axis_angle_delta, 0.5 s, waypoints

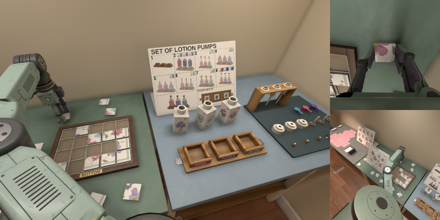R 830 321 24, 0 0 -100, 99 14 0, 47. Base. Camera 237 -19 512, 72 -17 -68, -23 -97 0

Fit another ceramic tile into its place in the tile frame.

position: -4.3 -3.6 3.7; rotation: -0.01 -0.01 -1.00 23.5; gripper: 4.4
base: 0.0 0.0 0.0
